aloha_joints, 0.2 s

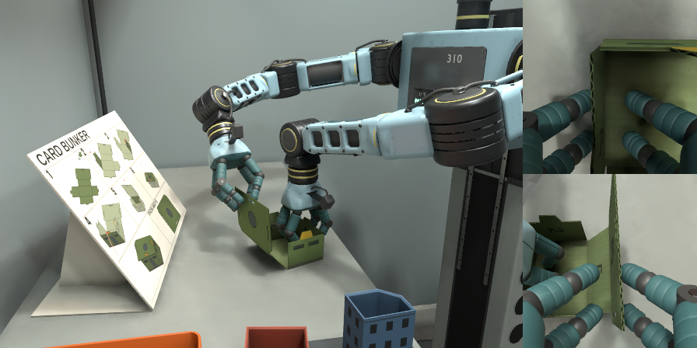R joints 80 35 -88 76 -61 64 -154, 546 -57 913, -5 64 -77, 100 7 -1, 14, tips 19 -15 130, 19 15 131, -19 15 130, -19 -14 131. L joints 78 12 -97 87 -100 80 82, 428 -21 815, -3 0 -100, 100 9 -3, 20, tips 19 19 129, 19 -17 130, -19 -18 130, -19 18 129. Torso joints 666. Base. Camera 804 670 1204, -36 -88 -29, -92 39 -2
[1.363, 0.208, -1.694, 1.520, -1.739, 1.398, 1.430, 0.17, 0.019, 0.019, 0.129, 0.019, -0.017, 0.130, -0.019, -0.018, 0.130, -0.019, 0.018, 0.129, 1.402, 0.618, -1.534, 1.320, -1.070, 1.108, -2.685, 0.12, 0.019, -0.015, 0.130, 0.019, 0.015, 0.131, -0.019, 0.015, 0.130, -0.019, -0.014, 0.131, 0.666, 0.000, 0.000, 0.000]

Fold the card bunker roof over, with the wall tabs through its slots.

[1.350, 0.205, -1.698, 1.504, -1.733, 1.394, 1.418, 0.05, 0.019, 0.013, 0.128, 0.019, -0.009, 0.127, -0.019, -0.009, 0.127, -0.019, 0.010, 0.127, 1.404, 0.617, -1.533, 1.322, -1.072, 1.109, -2.687, 0.13, 0.019, -0.016, 0.131, 0.019, 0.016, 0.131, -0.019, 0.016, 0.131, -0.019, -0.016, 0.131, 0.665, 0.000, 0.000, 0.000]
